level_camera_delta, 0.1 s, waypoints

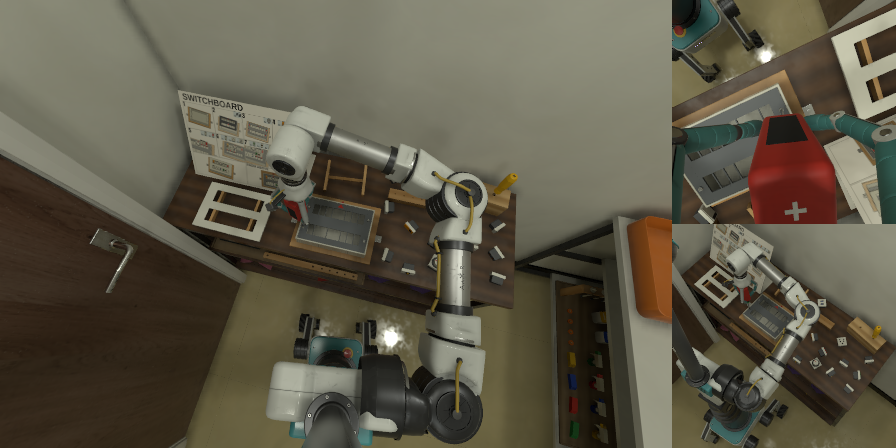R -108 769 338, -5 100 1, -36 -3 93, 39, tips 0 -28 197, 28 12 199, -15 12 196. Base. Camera 954, 0 93 36, 100 0 0

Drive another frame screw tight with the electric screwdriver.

R500503500500500500485t500530491i456473479m529478485
